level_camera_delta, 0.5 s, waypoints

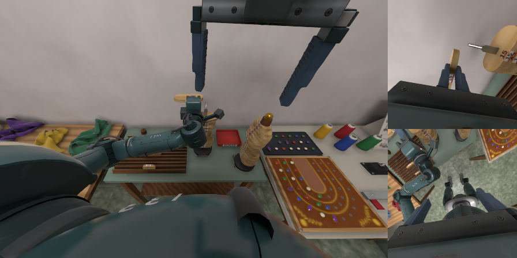R 67 92 170, 0 100 0, 95 0 -32, 110. L -3 298 446, -2 13 99, 0 99 -13, 13. Base. Head 18 46. Camera 1432, 0 72 69, 100 0 0

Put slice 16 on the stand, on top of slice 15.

R500500500 L577508506515501500495
